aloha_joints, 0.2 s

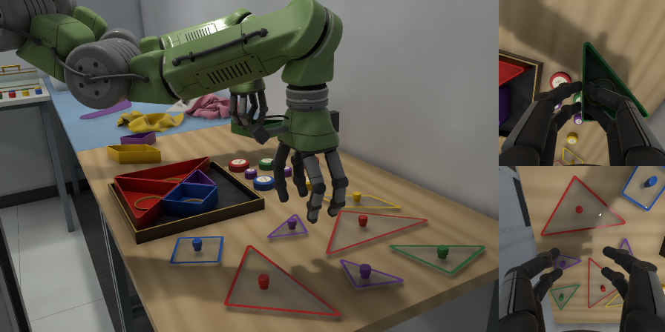R joints 38 -11 58 59 130 134 2, 411 -453 136, 0 0 -100, 0 100 0, 64, tips 18 -40 147, 18 40 147, -18 40 147, -18 -40 147. L joints -15 21 18 63 134 129 -14, 567 66 107, 0 0 -100, 96 28 0, 0, tips 18 7 146, 18 -5 146, -18 -5 145, -18 8 146. Torso joints 806. Base. Camera 64 -985 444, 40 84 -36, 89 -44 -5
[-0.269, 0.371, 0.318, 1.103, 2.337, 2.243, -0.249, 0.00, 0.018, 0.007, 0.146, 0.018, -0.005, 0.146, -0.018, -0.005, 0.145, -0.018, 0.008, 0.146, 0.665, -0.200, 1.013, 1.038, 2.270, 2.347, 0.033, 0.51, 0.018, -0.040, 0.147, 0.018, 0.040, 0.147, -0.018, 0.040, 0.147, -0.018, -0.040, 0.147, 0.806, 0.000, 0.000, 0.000]

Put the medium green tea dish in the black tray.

[-0.267, 0.372, 0.317, 1.103, 2.339, 2.240, -0.250, 0.00, 0.018, -0.015, 0.133, 0.018, 0.028, 0.124, -0.018, 0.026, 0.124, -0.018, -0.027, 0.123, 0.661, -0.201, 1.014, 1.038, 2.268, 2.349, 0.035, 0.51, 0.018, -0.040, 0.147, 0.018, 0.040, 0.147, -0.018, 0.040, 0.147, -0.018, -0.040, 0.147, 0.806, -0.008, -0.047, 0.002]
